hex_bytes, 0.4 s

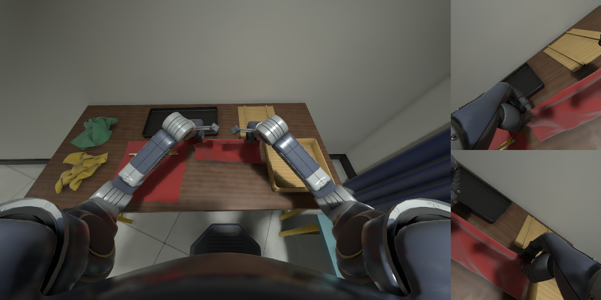R 106 539 395, -6 100 0, 0 0 100, 0, tips 16 42 122, 21 57 124, 4 57 124, -13 54 122, -27 57 110. L -109 539 406, 6 100 0, -1 0 -100, 0, tips 16 -43 122, 21 -57 124, 5 -58 124, -12 -55 121, -28 -57 109. Base. Head 0 57. Camera 674, 0 84 54, 100 0 0

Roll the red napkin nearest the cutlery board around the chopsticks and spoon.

7F898F86B800800800FFF8008008008008008008008008008008008008008008007FC672870800800800FFF800800800800800800800800800800800800800800800800800800800800
